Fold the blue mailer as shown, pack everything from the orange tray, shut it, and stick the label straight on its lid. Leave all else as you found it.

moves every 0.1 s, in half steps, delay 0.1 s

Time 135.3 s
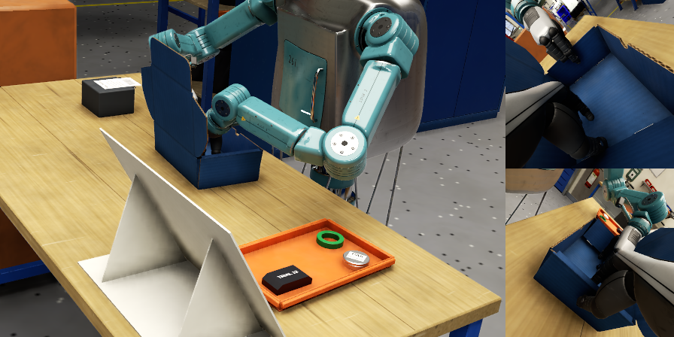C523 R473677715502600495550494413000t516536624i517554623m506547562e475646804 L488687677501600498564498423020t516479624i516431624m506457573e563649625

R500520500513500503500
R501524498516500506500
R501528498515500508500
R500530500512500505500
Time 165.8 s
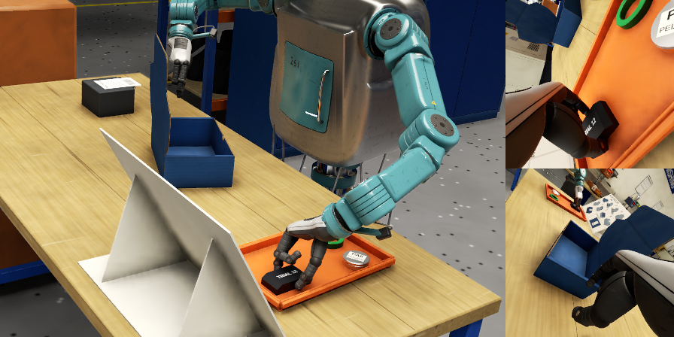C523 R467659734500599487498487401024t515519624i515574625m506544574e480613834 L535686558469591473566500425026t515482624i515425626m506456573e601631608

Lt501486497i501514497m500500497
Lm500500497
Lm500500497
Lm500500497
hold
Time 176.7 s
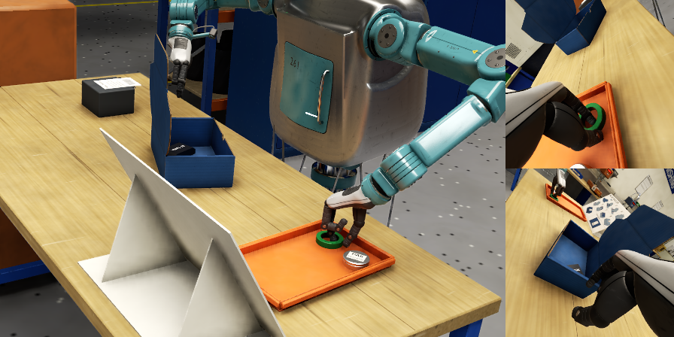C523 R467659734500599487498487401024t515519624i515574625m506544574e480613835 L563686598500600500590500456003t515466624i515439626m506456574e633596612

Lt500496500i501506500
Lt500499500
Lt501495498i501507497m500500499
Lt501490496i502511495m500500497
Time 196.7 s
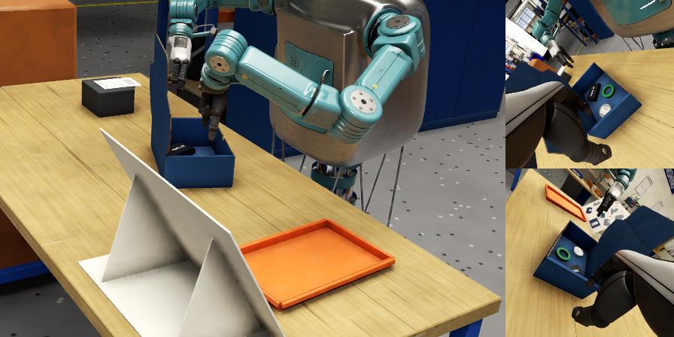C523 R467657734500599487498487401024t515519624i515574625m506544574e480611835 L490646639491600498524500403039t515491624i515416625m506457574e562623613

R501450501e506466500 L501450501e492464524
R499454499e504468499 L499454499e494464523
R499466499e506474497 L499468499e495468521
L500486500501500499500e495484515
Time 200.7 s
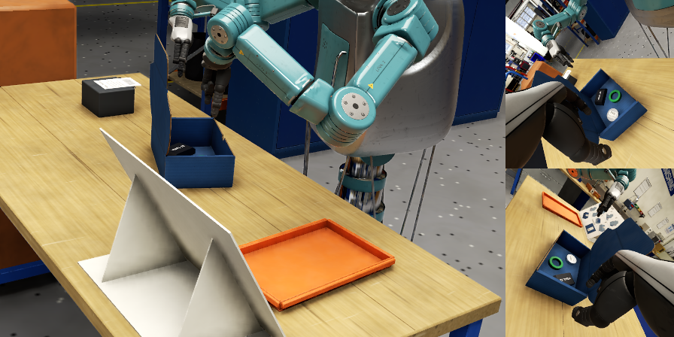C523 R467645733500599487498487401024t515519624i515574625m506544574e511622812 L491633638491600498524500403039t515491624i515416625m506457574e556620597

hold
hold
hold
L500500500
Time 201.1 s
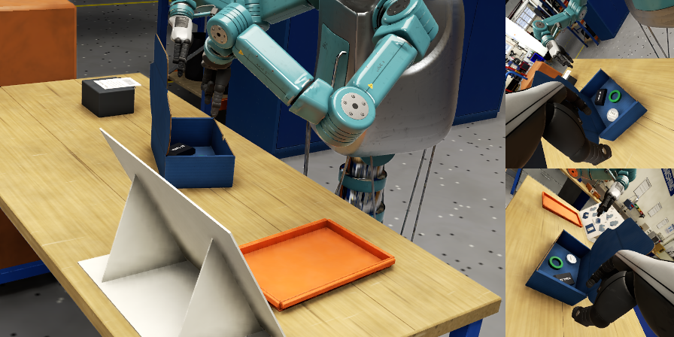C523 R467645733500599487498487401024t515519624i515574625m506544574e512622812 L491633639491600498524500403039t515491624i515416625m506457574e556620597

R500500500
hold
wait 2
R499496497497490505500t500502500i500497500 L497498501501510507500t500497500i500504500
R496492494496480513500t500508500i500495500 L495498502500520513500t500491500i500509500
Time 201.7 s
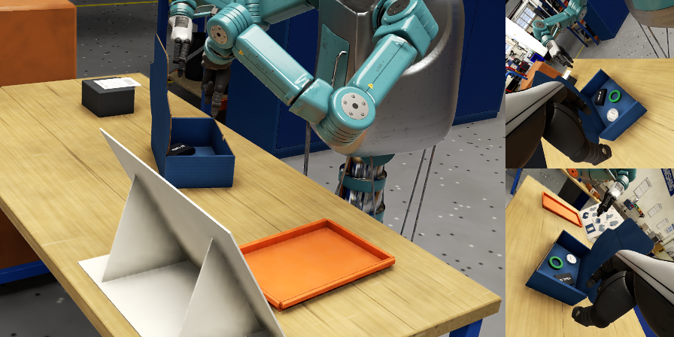C523 R467645733500599487498487401024t515519624i515574625m506544574e512622812 L491633639491600498524500403039t515491624i515416625m506457574e556620597

R494486490493466523500t500510500i500495500 L489496504502534523500t500488500i500512500
R494482488492456530500t500503500i500495500 L487494505501544530500t500489500i500512500
R493480488491452533500t500503500i500495500 L487494505502548532500t500491500i501511500
R491480487489452532500t500501500i500497499 L485496504501548534500t500491500i500505500
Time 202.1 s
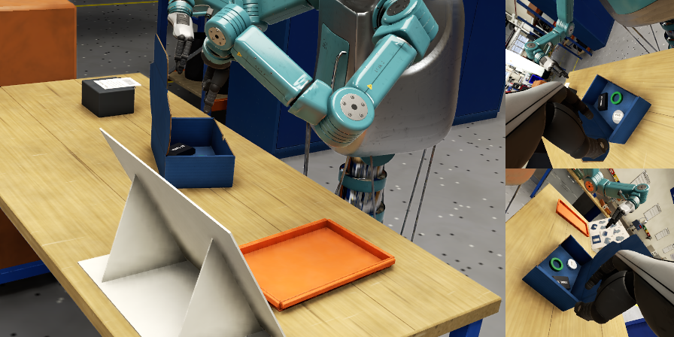C523 R466642732489598481522484404014t515527624i515569625m506544574e510622810 L488633639477597503502503400022t515480624i515428625m506457574e555620598

R491480487489452532500t501512497i501488496m500500498 L484496506503548535500t500497500i500504500
R491480487491450533500t500502500i500498500m499500500 L483494503503550535500t500497500
R491480487490450535500t501507498i501492498m500500499 L483494503501550534500t500497499i500505499
R491480487490452535500t499496502i499505502m500500501 L483496503501550534500t501488497i502513497m500500498
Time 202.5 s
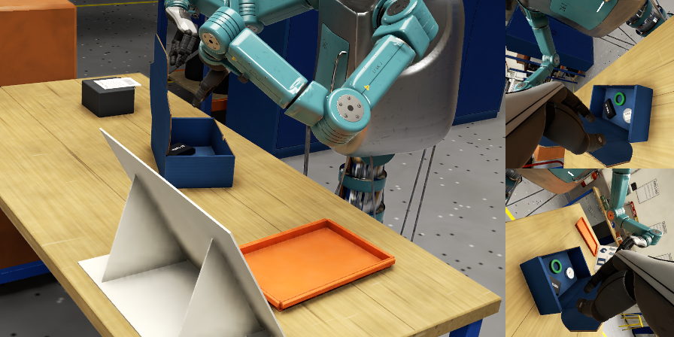C523 R464638728475591467557487419003t516534623i516560623m506543573e507622806 L484631641457589516466501406013t515473624i515434626m506457574e554621599

R490482488489452532500t500504499i500497499m501500500 L483496503501548534500t500498500i500502500m500500501
R490482488491450533500t499495502i499505502m500500501 L481496502501548534500t500493498i501506498m500500499
R488482488491450533500t500496501 L473500500501542530500t499505501i499493501m500500501e478480505
R486482487491452533500t500496501 L462506495502534523500e473474505
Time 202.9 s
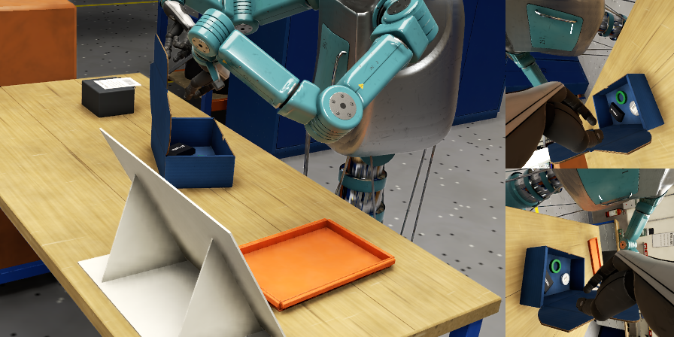C523 R461633725469581451584499445004t515533623i516561624m507543574e503620801 L480630642445576535437490423002t516466623i516441624m506457574e550620602

R479486488491458529500i500501500 L453516491500520513500
R469496485492466525500 L453528491499508506500t500502501
R456510485495480515500 L470536492
R453524486499492506500 L488540497
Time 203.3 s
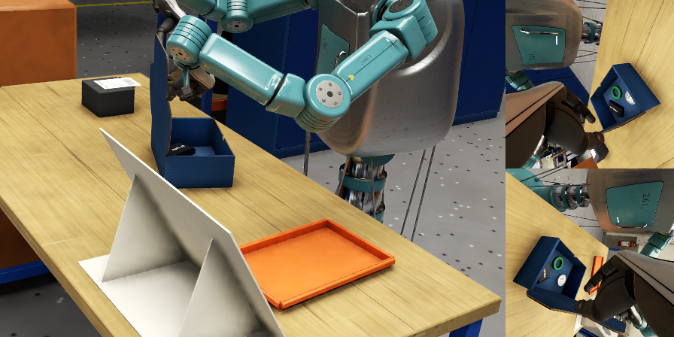C523 R457630722470571436595515473009t515530624i515564625m506543574e499617794 L472633641444570545426483435009t515471624i516436625m506457574e544616605

R469536491 L499536497
R487542498 L500526500
R497536501 L502514501
R499526502
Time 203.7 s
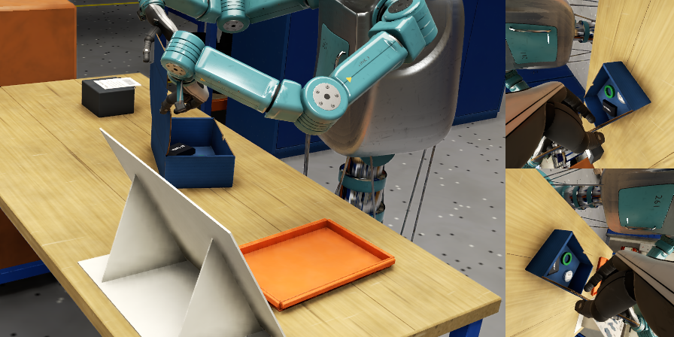C523 R451637720471570434596517476009t515530624i515564625m506544574e497617789 L470640640444570544427483434010t515471624i516436625m506457574e544618606

R500514500 L500500500
hold
hold
hold
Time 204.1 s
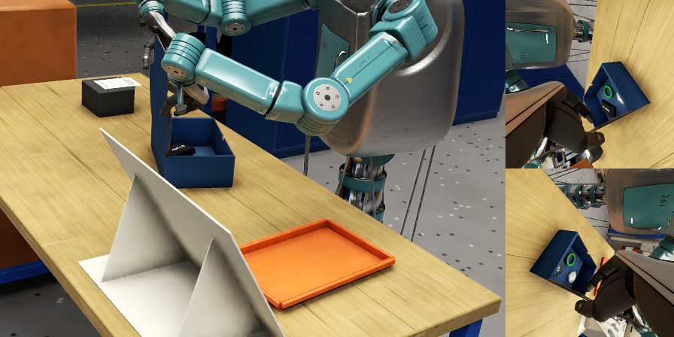C523 R450640720471570435595518476009t515530624i515564625m506544574e498618789 L470640641444570544427482434010t515471624i516436625m506457574e544619606

hold
hold
R502498501
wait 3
Rt500505500i500495500 Lt500494500i500503501
hold
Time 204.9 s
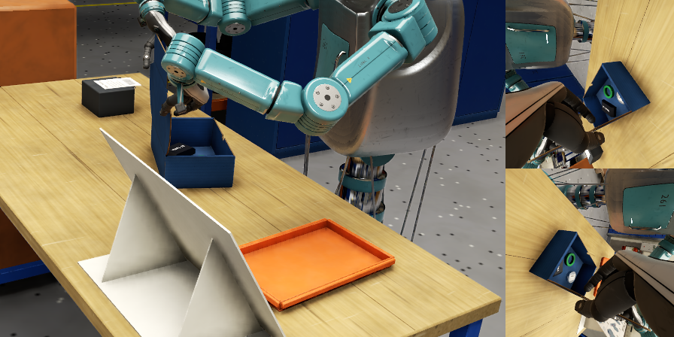C523 R451640720471570435595518476009t515530624i515564625m506543574e498618790 L470640641444570544427482434009t515471624i516436625m506457574e544619606

Rt500505500i500495500 Lt500494500i500505500
Rt500505500i501495500 Lt500495500i500507500
Rt500505500i501495500 Lt500495500i501506500
Rt500505500i501494500 Lt500495500i501506500
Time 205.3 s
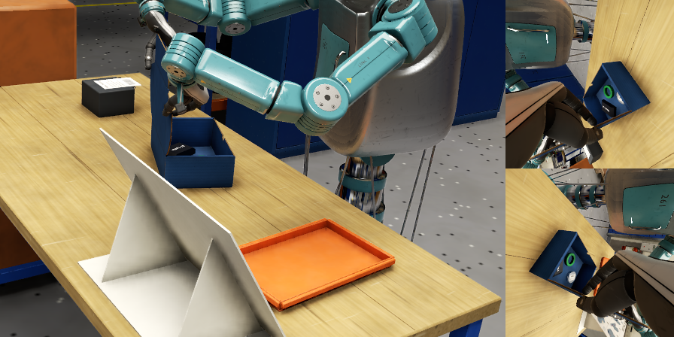C523 R451640720471570435595518476000t515536625i516557626m506543574e498618790 L470640641444570544427482434000t515463625i516442626m506457574e544619606

Rt500501500i500497500 Lt500499499
Rt501510496i502490496m500500499 Lt501490496i502512495m500500499
Rt502520492i503481491m500500497 Lt502481492i503520491m500500497
Rt503525488i505476487 Lt503474488i505525487
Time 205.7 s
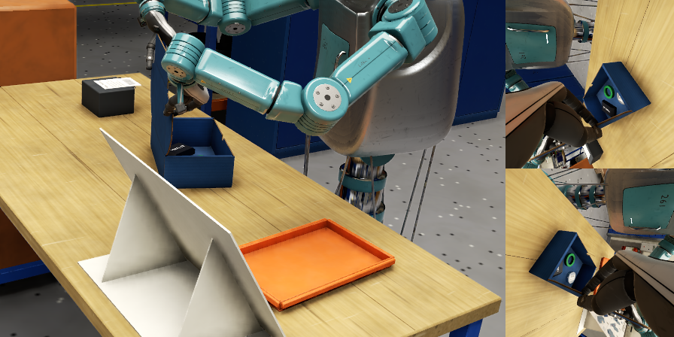C523 R451640720471570435596517476000t515539624i517554626m506544574e498618790 L470640641444570544427483434000t515461624i517446626m506457573e544619606

Rm500500497 Lt503476489m500500497
Rt503523490i504476488m500500497 Lm500500497
Rm500500497 Lm500500497
Rm500500497 Lm500500497
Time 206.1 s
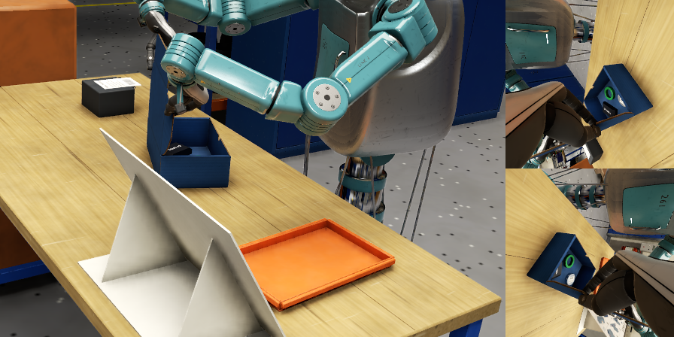C523 R451640720471570435596517476000t515540623i517553625m506544570e498618789 L470640641444570544427483434000t515460623i516447625m506457569e544619606

hold
Ri504476488m500500497 Lm500500497
R502500501501504498500 L502498501499496497500
R504500500504508495500m500500497 L504498502498490495500t504477490m500500497
R510498498510516494500 L508498506494484488500
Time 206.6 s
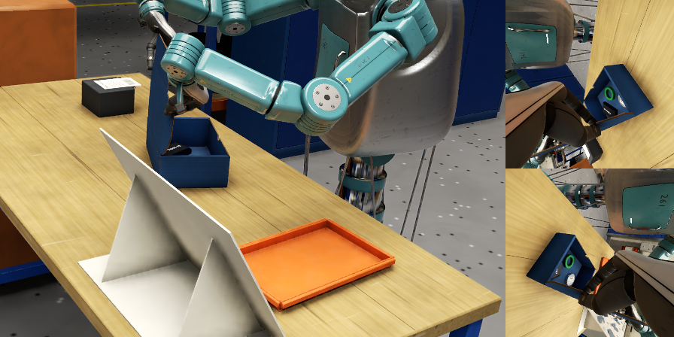C523 R451640720471570435595517475000t515541623i516553625m506544566e498618790 L470640641444570544427483434000t515460623i516447625m506456566e544619606

R515498496516524490500 L512498508492476485500
R518498495518528486500t504523490m500501498 L512496512490472480500m500499499
R517498493519530485500 L513496515491470478500
R516496490517530484500 L510496516493470479500
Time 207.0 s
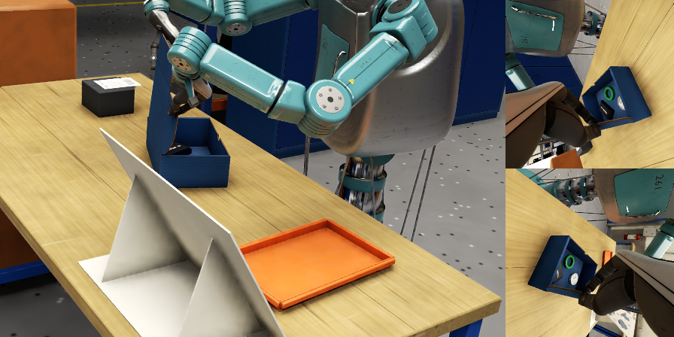C523 R453640720467578447592513463000t515540624i517553625m506544564e498619791 L472640642446578531436487424000t515460624i517447625m506456564e546619605

R517496488517530484500 L509498518493470477500
R517496488515528483500 L509498518495472478500t505476489i505522489
R516498485516528481500t503525489i504479489 L507496521496472476500
R515498483514528480500 L506498521496472476500
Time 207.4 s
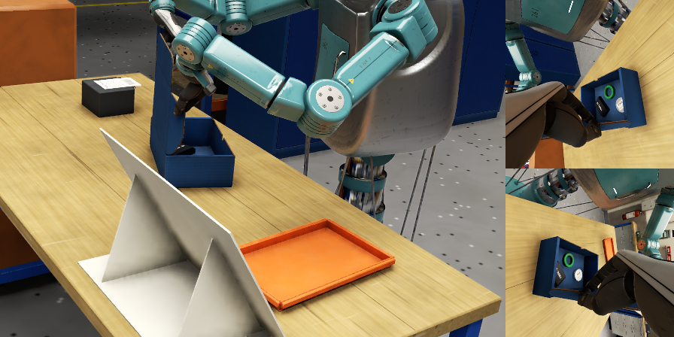C523 R456640719467588465583509445000t516539624i517552625m506545563e498618791 L475640644455588516452491413000t515461624i517448625m506455563e546619605

R513498482512528479500 L503498521498472477500
R512498484513528477500 L503498521499472475500
R510498485513528477500e492490485 L501498521500472473500
R508500484511528477500e493490488 L499498520501472474500
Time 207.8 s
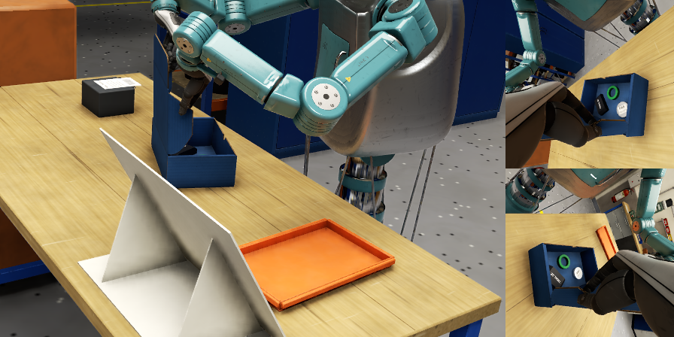C523 R459640717475595480571504430000t517540624i517552625m506545563e497618788 L477640647468595506470496405000t516460624i517448625m506455563e544619606

R509500482510528476500 L499498520503472475500
R509500482508528475500 L498500519503472475500
R506502483508528475500 L498500519504472473500
R504502482507528477500 L497500521506472474500
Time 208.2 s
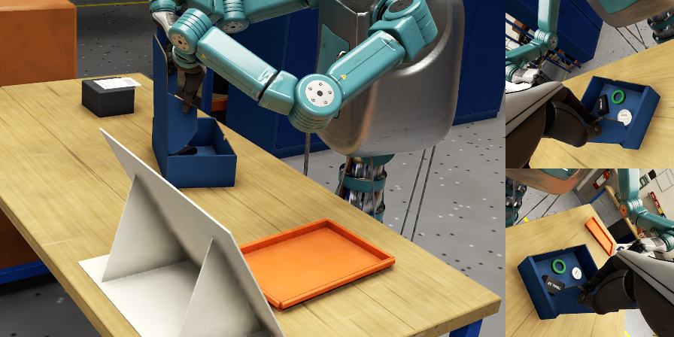C523 R461639714490599491553498415000t517541624i517553625m506545563e495616785 L477640651487599503492502400000t517459623i517448625m506455563e540618609

R506502478504530478500t501522490i504477489 L494500522508470479500
R507502477502528483500 L494502522507472486500
R507502477498524490500 L494502522505476494500
R504502482497516496500 L496502518504482497500t501478490
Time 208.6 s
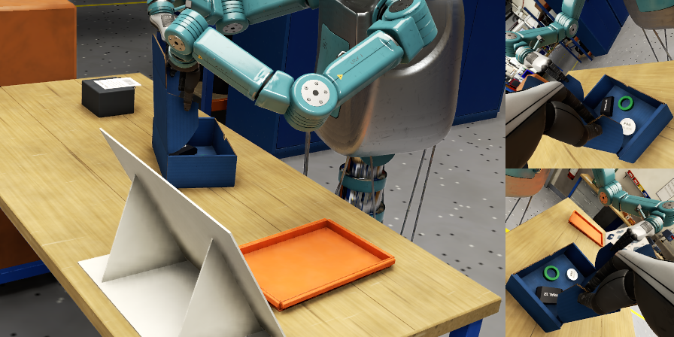C523 R463639711501600494536495407000t517541623i516553625m506545563e495617783 L477640654498600506511506401000t518459623i517448625m506455563e540619610

R503502490
hold
hold
R517508502497500505500t499519492i504479490 L514506507497500505500t499481492i504519491m500499499
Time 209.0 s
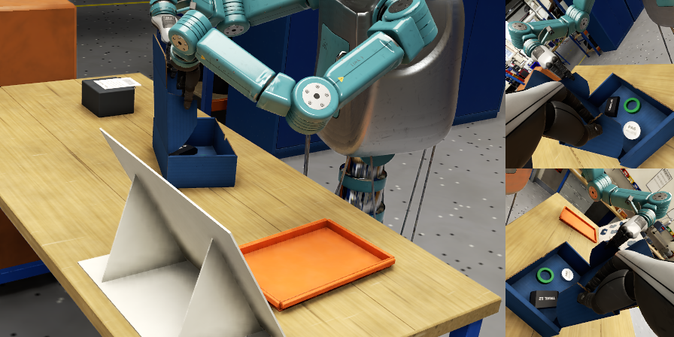C523 R463639709501600493529493405000t518541624i516553625m506545563e496618783 L476640656498600507519507402000t518459623i517448625m506455563e541620611

R533514505496500513500t498515494i503484493 L530514512496500513500t498485494i503515493e536518477
R545522508493498523500t497511495i502487494 L542522514495502524500t498488496i502512495
R547528509491496531500t497509496i502489495 L546528511493502532500t498490497i502510496
R546532511488496534500t497508497i502490496 L544532510494504535500t497492497i501508497
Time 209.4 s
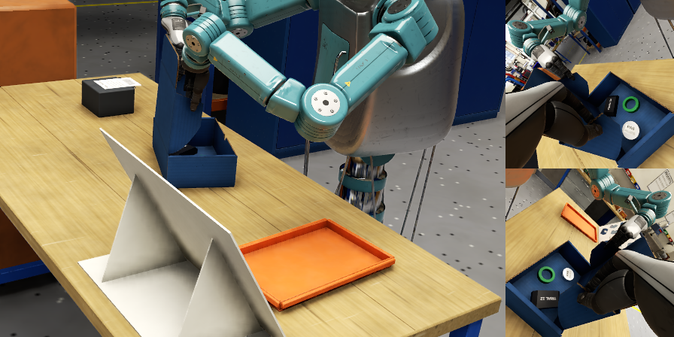C523 R468641710492599491529493405000t518541624i516553625m506545563e500622790 L481642658489599504519506402000t518460623i517447625m506454562e547623607

R543534512486494533500t497507498i502492497 L543536508496506536500t497493497i501507497
R539536512486490533500t496506498i501493497 L539538506498508537500t497494498i501507498
R534538512484488532500i501493498 L536538504498510537500i501506498
R531538510484486532500t497506498i501494498 L531540504498514537500t497495499
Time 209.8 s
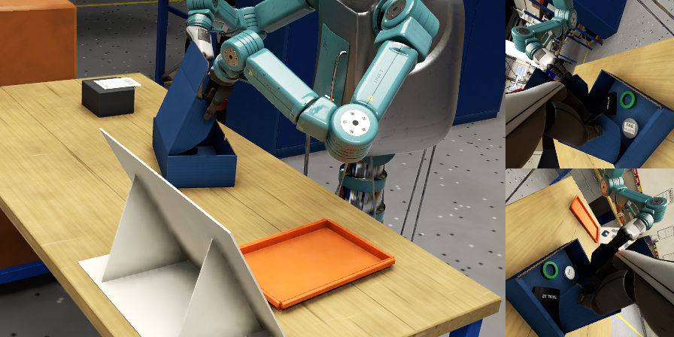C523 R477648712466592480536493407000t517540624i517553625m506545563e513630805 L490648660460592502513508401000t517460624i516447625m506454562e567632600

R528540511484486532500t497505498 L530542503499516535500
R526542510484484532500 L528542502499516535500m500501501
R526542510484482532500m500500501 L528544502499516535500t497495498i501505498
R523544511485482531500t497505499i501494498 L526548501499518535500
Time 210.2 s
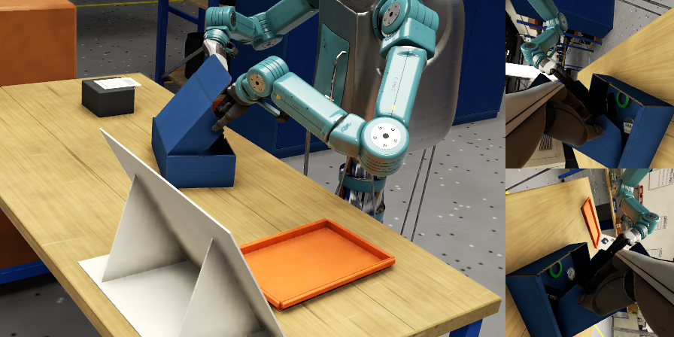C523 R482654714450580467545492411000t516539624i517553625m506545563e522633812 L494654661441581506503509400000t517460624i516447625m506455563e579634598

R519548511486482529500 L523548498497520534500
R514544509490484524500 L518546495495516529500
R510538507493486519500i501494498 L512538497497512521500m500500501
R505522504497492512500m500500501 L507524499498508513500t498496499
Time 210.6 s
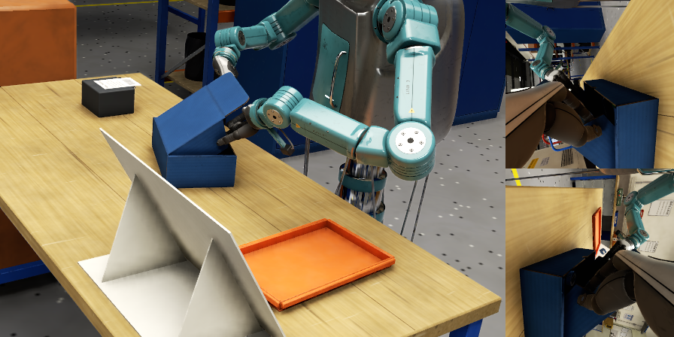C523 R485663716440565453557494418000t516539624i517554625m506545563e531633820 L498663661425565512489506401000t516460624i516446625m506455563e591634597

hold
hold
hold
Lt499498499i500503499
Lt501500500i500501500
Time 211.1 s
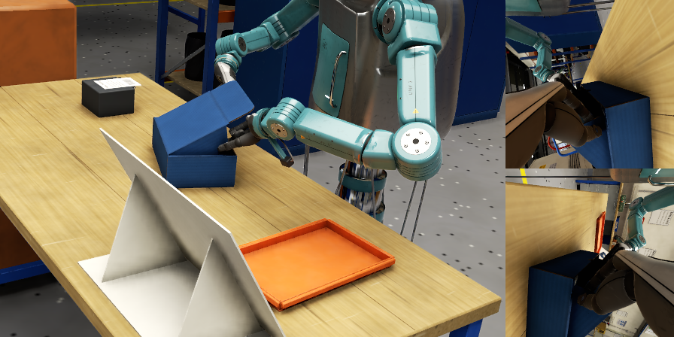C523 R486666716438561450560496420000t516540624i516554625m506545564e533633821 L499666661422561514485504401000t516461624i516445626m506455564e593634596

Lt500501500i500499500
Lt500502500i500498500
Lt500502500i500498500
Lt500503500i499497500
Lt500509500i499491500m500500502
Lt500517500i499486500
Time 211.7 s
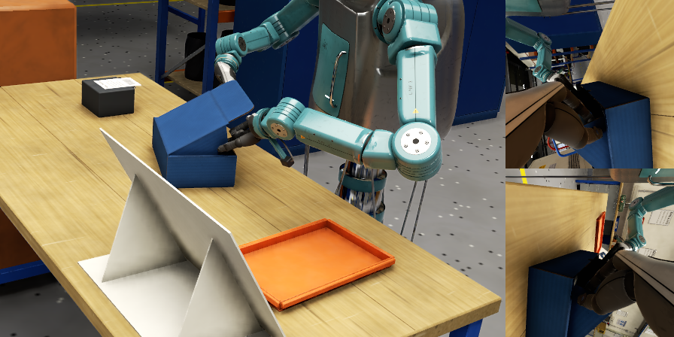C523 R486665716438561450560496420000t516540624i516554625m506545564e533633821 L499666661422561515485504401000t515464624i516443625m506455564e593634596

Lt500517500m500502505
Lt500510500m500501504
Lt500501500
Lt500497500i500499500m500500502
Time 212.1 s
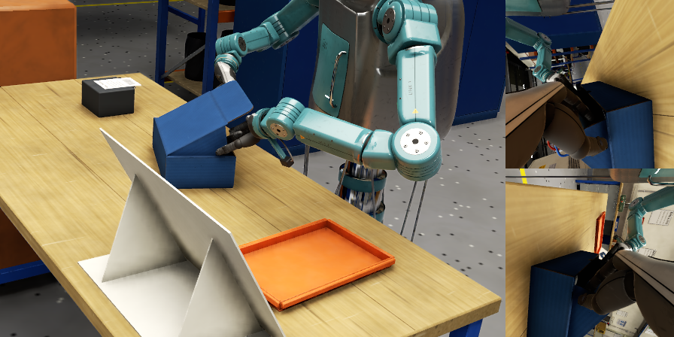C523 R486665716438561450560496420000t515540624i516554626m506545564e533633821 L499666661422561515485504401023t515481624i515430625m506457569e593634597

Lm500500502
Lt500498500m500500502
L504500502m500500502
L513498504m500500502
L523494502m500500502
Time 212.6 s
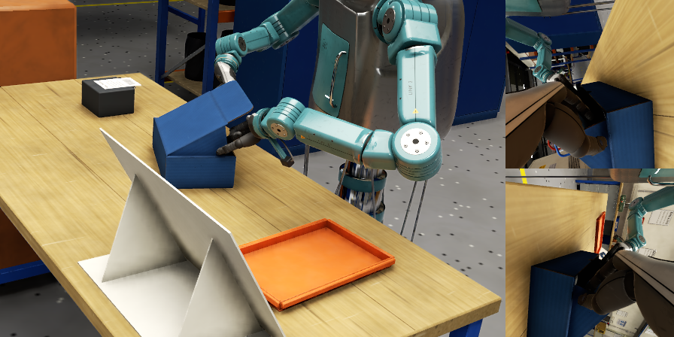C523 R486665716438561450560496420000t515540624i516554626m506545564e532633821 L500666661422561515485504401020t515478624i515429625m507457572e594634596

L535492497
L539492479
L538496454
L531498446
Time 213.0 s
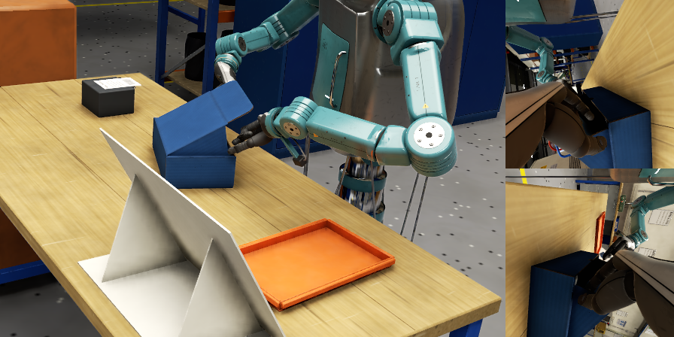C523 R486665716438561450560496420000t515540624i516554626m506545564e532633821 L508664657422561515485504401020t515478624i515429625m507457574e601626591

L522498455
L514498471
hold
hold
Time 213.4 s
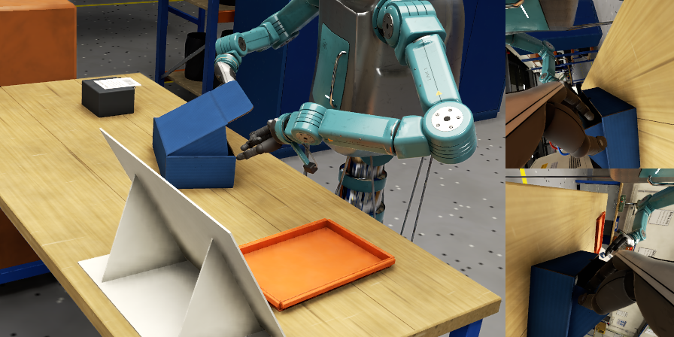C523 R486665716438561450560496420000t515540624i516554626m506545564e533633821 L511664650422561515485504401020t515478624i515429625m507457574e605620588

hold
L491500496503492490500t500506500i500494500
L481498489507482481500t500511500i500489500
L469494481511472472500t500516500i500484500
